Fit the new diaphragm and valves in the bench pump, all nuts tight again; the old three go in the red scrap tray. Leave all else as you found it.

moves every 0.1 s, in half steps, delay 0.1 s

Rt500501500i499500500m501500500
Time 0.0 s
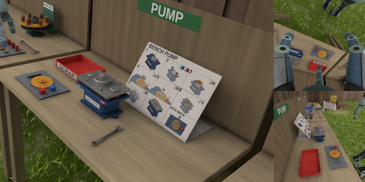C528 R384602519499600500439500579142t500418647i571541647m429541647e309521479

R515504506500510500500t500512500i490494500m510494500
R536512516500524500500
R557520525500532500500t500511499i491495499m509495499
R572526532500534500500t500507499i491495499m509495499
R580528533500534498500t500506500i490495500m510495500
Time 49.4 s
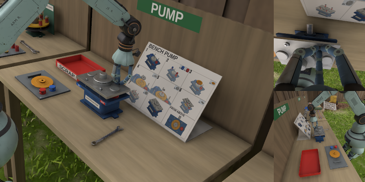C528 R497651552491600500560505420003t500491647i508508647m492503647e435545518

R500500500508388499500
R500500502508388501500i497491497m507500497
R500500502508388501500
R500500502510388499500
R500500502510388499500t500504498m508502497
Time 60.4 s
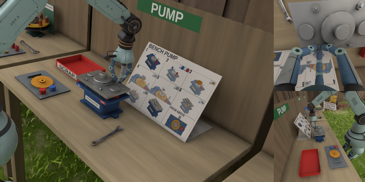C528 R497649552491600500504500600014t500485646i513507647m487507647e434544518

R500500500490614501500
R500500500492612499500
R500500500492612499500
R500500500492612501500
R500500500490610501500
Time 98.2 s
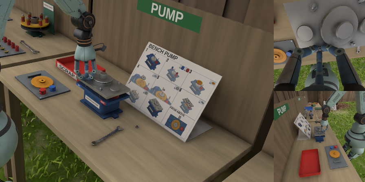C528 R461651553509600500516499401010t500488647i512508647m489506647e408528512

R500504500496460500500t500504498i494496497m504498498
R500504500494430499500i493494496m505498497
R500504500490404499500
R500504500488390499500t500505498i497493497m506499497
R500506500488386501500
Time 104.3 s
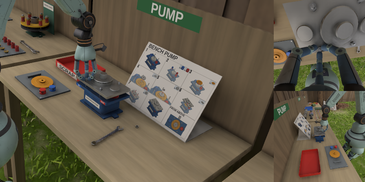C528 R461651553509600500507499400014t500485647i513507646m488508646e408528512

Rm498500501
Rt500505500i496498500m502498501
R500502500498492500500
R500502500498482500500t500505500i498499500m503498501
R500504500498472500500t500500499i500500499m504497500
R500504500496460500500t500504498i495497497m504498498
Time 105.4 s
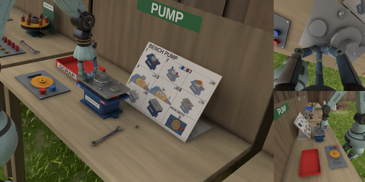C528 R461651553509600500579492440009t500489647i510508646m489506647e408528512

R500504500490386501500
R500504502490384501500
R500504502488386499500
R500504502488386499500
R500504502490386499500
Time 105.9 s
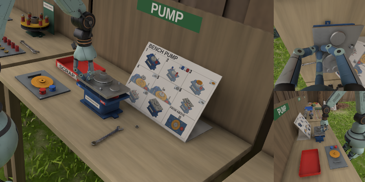C528 R461651553509600500592492539009t500489646i511507647m489506647e408528512

R500504500490388501500
R500504502488386501500
R500504502488386499500i497494498m508499497
R498504502488384499500
R498504500490386501500
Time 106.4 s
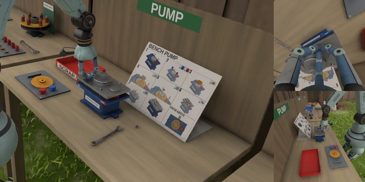C528 R461651553509600500513499599009t500488647i511506647m489506646e408528512

R498504500490386501500
R498504500488386499500
R498504500488384499500i497497498
R498504500488386501500
R498504500488386501500
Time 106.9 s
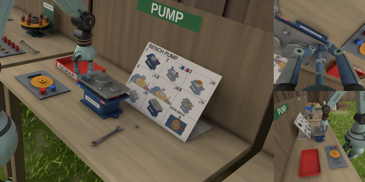C528 R461651553509600500421507560009t500487647i511505647m490506646e408528512

R498504500490384499500
R498504500490384499500
R498502500488388499500
R498502500488394501500
R500504498494432501500i495498498m504498498
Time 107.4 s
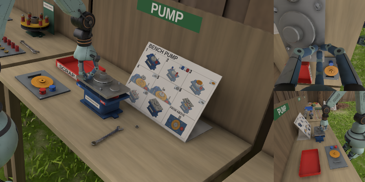C528 R461651554509600500412508453009t500487647i513505647m491506646e408528512

R500504498498474500500
hold
hold
R498498500500506500500t500505498i496498498m503498498
R498492500502518500500t500501499i499499499m501499499
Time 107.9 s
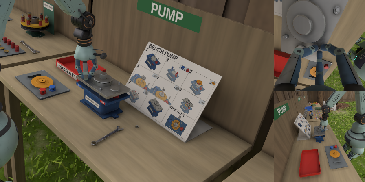C528 R461651554509600500416507445009t500487647i512505647m490506646e408528512

R498492498506554499500t500499500i501501500m499501500
R498494498508590501500t500496500i503502500m497502500
R500496500510608501500i503502501m497502501
R500496502510610501500i501501500
R500498500510612501500i500501500m498501501
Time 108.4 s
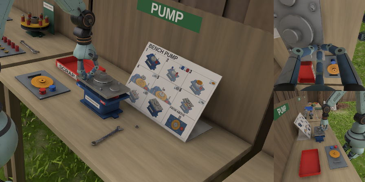C528 R461649553509600500401509511014t500484647i514507647m489507646e407528511

R500498500510612499500i499501500
R500500500510612499500
R500500500512612501500t500501500
R500500500512610501500
R500500500510612501500
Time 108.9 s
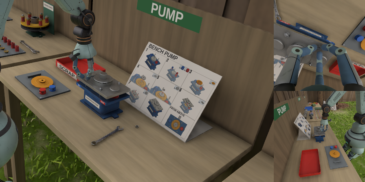C528 R461649553509600500460503592015t500484647i514508647m487508647e407528511

R500500500510612501500
R500500500510610499500
R500500500510612499500
R500500500512612501500
R500500500512612501500
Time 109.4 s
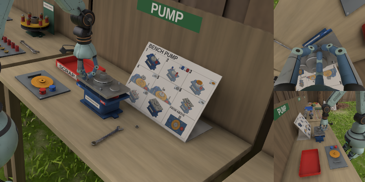C528 R461649553509600500559495580014t500485647i513508647m487508647e407528511

R500500500510610501500
R500500500510612501500
R500500500510612499500
R500500500510612499500
R500502500512612501500
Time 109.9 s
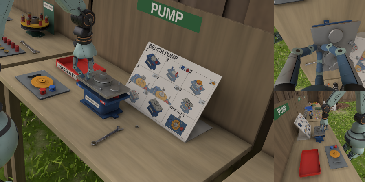C528 R461649553509600499599491489014t500485647i513508647m487508647e407528511

R500504500512612501500
R500504500510610499500
R500504500510610499500
R500504500510606501500
R500508500508580501500
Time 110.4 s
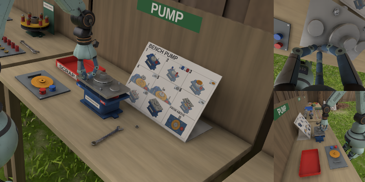C528 R461650553509600500531497405014t500485647i513508647m487508647e407528511

R502512500504552500500
R502508500502526500500
hold
Rt500499500
Rm498500501
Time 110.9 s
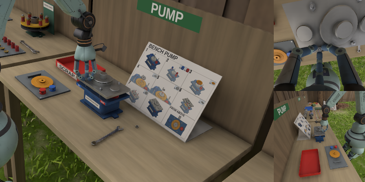C528 R461651553508600500507499400014t500485647i513508647m488508646e408528512

Rt500505500i495497500m503497501
R500502500500492500500
R500502500498482500500t500505500i499500500
R500504500498472498500t500502499i496498498m501499499
R500504500496460498500t500505497i492495496m506497497
R500504500494430501500t500505497i492494496
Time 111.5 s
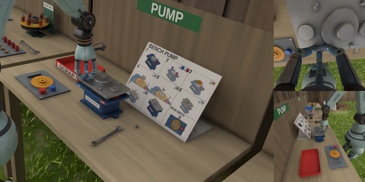C528 R461651553509600500522498402010t500488647i512508648m489506647e408528512

R500504500490402501500i493494496m506498497
R500504500490390499500i495493497
R500504502490388501500i496493497m507498497
R500502500488386501500
R500502500488386499500
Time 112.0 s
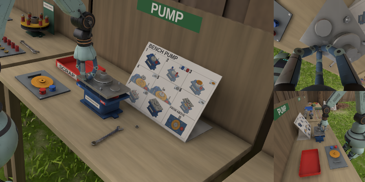C528 R461651553509600500590492458009t500489646i511508647m489506647e408528512

R500502502490386499500
R500502502490386501500
R500502500488384501500
R500502502488386499500
R498502502490384499500
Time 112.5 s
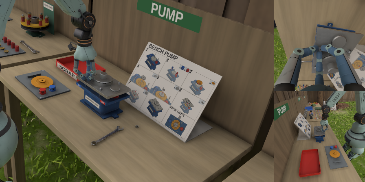C528 R461651553509600500581493558009t500488646i511507647m489506647e408528512

R498502500490386499500m508498496
R498504502490388499500
R498504502488386501500
R498502500488386501500
R498502500488386499500i498495498m509499496
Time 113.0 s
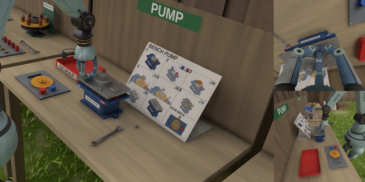C528 R461651553509600500482502598009t500487647i510506646m488506647e408528512

R498502500488384499500
R498502500488386501500
R498502500490384501500
R498502500490386499500
R498502500490386499500
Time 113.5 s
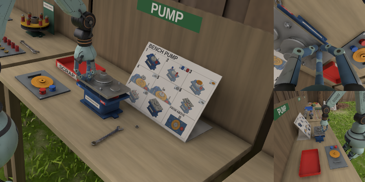C528 R461651553509600500406508532009t500487647i511505646m490506646e408528512

R498502500488386499500
R500502500488386499500
R500502500490394501500t499506497i495497498m506498497
R500502500494432501500
R500502500498472500500
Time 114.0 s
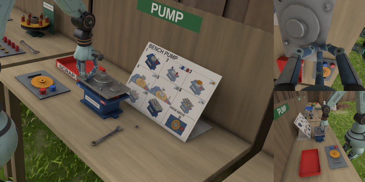C528 R461651554508600500415507448009t500487647i512505647m491506646e408529512

Rm505497498
hold
R500500500500500500500t500504498i495498498m503497498
R498496498500506500500t500501499i498499499m501499499
R498490498502518500500t500499500i501500500m499501500
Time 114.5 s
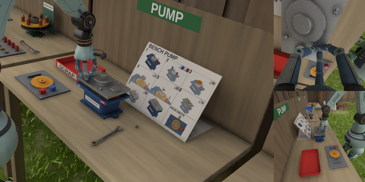C528 R461651553509600500417507445010t500486647i512505647m490506646e408528512

R498490500506554499500t500498500i502501500m498502500
R500492500508592499500
R500496500510608501500i501502500
R500496500510610501500m498500500
R500498500510610501500
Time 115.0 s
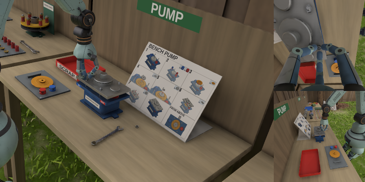C528 R461649553509600500403508521014t500485647i514507647m488508646e407528511

R500500500510612499500
R500500500510612499500
R500500500512610501500
R500500500512610501500
R500500500510612501500
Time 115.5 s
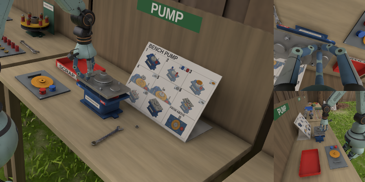C528 R461649553509600500480502598015t500485647i514507647m487507646e407528511

R500500500510612501500
R500500500510612501500
R500500500510612499500
R500500500510612499500
R500500500512612501500
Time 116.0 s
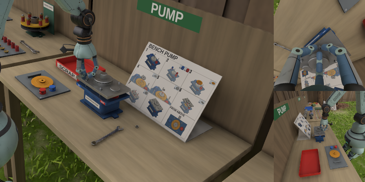C528 R461649553509600499567494574015t500485647i514507647m487507646e407528511

R500500500512610501500
R500500500510612501500
R500500500510612501500
R500500500510612499500
R500502500510612499500
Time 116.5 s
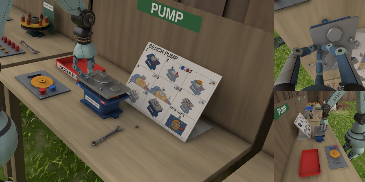C528 R461649553509600500597491479015t500485647i514507647m487507646e407528511

R500502500512612501500
R500504500512612501500
R500504500510610499500
R500504500510606499500
R500508500508582501500
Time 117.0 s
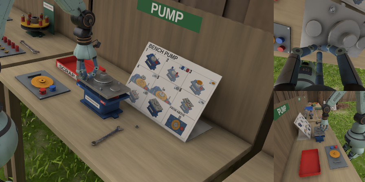C528 R461650553509600500532497405015t500485647i514507647m487507646e407528511

R502512500504552502500
R502508502502526500500
Ri499500500
Rm499500501
R500502500
R500502500500498500500t500505500i495497500m503498501
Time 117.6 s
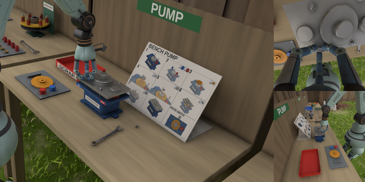C528 R461651553509600500508499400014t500485647i514507647m487507646e408528512

R500502500500492500500
R500502500498484500500t500505500i499500499m504498500
R500502500496474500500t500502499i495498498m502499499
R500504500496460500500t500505497i491495495m506498497
R500504500494432499500
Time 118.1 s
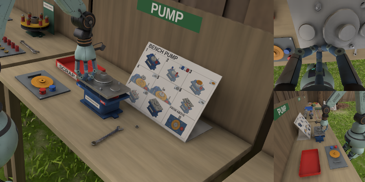C528 R461651553509600500532497405009t500488647i511508647m489505646e408528512

R500502498492404499500i493493496
R500502500490388501500i495493496
R500502500488386501500
R500502500488388499500
R500502500490388499500
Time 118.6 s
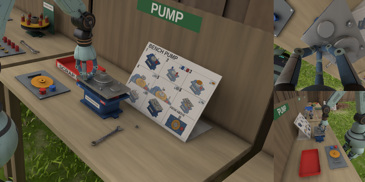C528 R461651553509600500597491478009t500489646i511507647m489506647e408528512

R500502500490388501500
R500502500488388501500
R500502502488386499500
R500500502490388499500t500503499i495494497m507498496
R500500502490388499500
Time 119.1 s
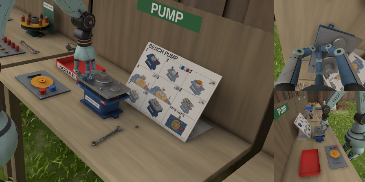C528 R461651553509600500574494567009t500489646i511507647m488506647e408528512

R500502502490388499500
R498502502490388501500t500504498m508500497
R498502502488388501500
R498502500488390499500i497495498
R498500500490388499500m509499496
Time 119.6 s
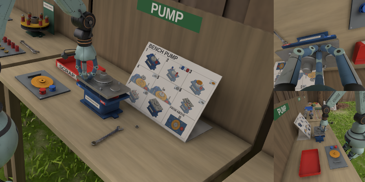C528 R461651553509600500480502598009t500487647i510506646m488506647e408528512

R498500500490388501500
R498502500490388501500
R498502500490388499500
R498500500488388499500
R498500500488388499500i496498498m506498497
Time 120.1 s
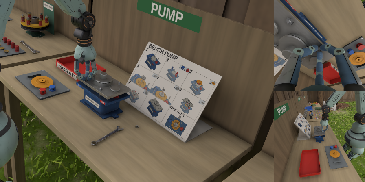C528 R461651554509600500403509521009t500487647i512504647m490506646e408528512

R500500500490388499500
R500500498490388499500t499506497m504497498
R498500500490396499500
R498496500494434501500
R500492500498478500500
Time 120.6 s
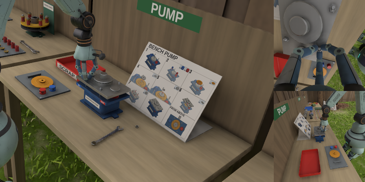C528 R461650553509600500418507443009t500487647i512505647m490506646e408528512

R498488500i495498498m503497498
R498486500t500504498
R498486498
R500484500t500505498
R500490500
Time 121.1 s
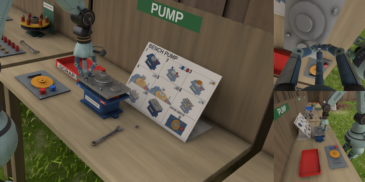C528 R461647553509600500418507443009t500488647i512506647m490506646e406527510

hold
hold
R500500500
R502496498500506500500
R513478488502534502500
R527460477506564503500
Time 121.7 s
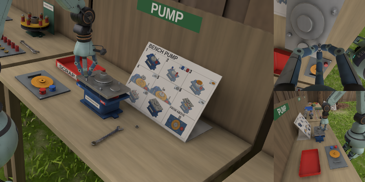C528 R461646553509600500415507447009t500488647i512506647m490506646e405527509

R553462455508580503500
R573478439506582501500m504496498
R585492433504582502500i494497498
R586500431504582502500t500506497m505495497
R586508429504584502500
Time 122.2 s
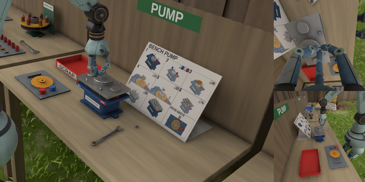C528 R481639537506600500404506527009t500488647i512506647m489506646e412528506

R584514429504582502500
R584522429504582502500
R582528432504582502500
R579538436502582502500
R577548438502582500500
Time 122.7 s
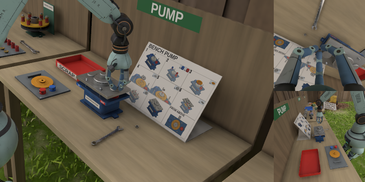C528 R504646519503600500451501587009t500488646i512507648m489506646e430537504

R570562445502582500500
R560572450502582502500
R550586460502582502500
R539594469502582500500
R524590481500582500500
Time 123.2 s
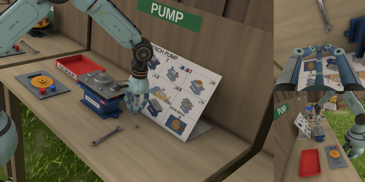C528 R518664508501600500518500598009t500488646i512507648m489506646e449552501

R513580490500580500500
R506560497502568500500
R502542500502552500500
R500526500500528500500
R498520500t500504499i496496498m504497498
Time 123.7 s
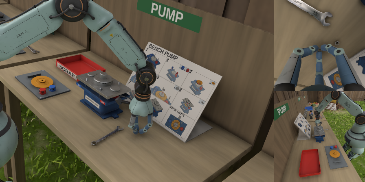C528 R521681505500600500571500570009t500488646i512507648m489506646e456561501

hold
hold
R500502500t500505498
hold
Rt500504498i497498498m503498498
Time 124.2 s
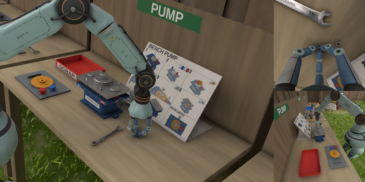C528 R521683506500600500572500569009t500488647i512506648m489506646e456561501

Rt500501499i499499499m501499499
Rt500499500i501501500m499501500
Rt500497500i503502500m497502500
Rt500496500i504502500m497502500
hold
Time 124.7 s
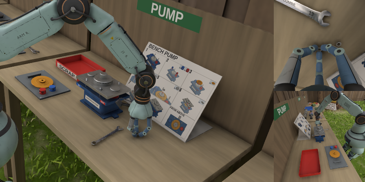C528 R521683506500600500572500569014t500485647i513507647m487507646e456561501

Rm499500500
Ri502501501m501499500
R500498500500502500500
R500484500500508500500
R500468500500516500500
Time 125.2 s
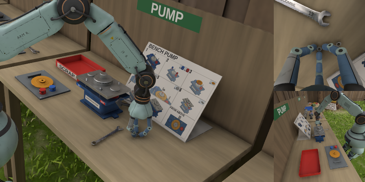C528 R521682506500600500574500567017t500483647i516508648m487507646e456561501

R498450502500540500500i499500499m500501500
R495436507498564500500t500501500m499501500
R492420515498574500500
R485406524498576498500i499500500
R476406535498576498500
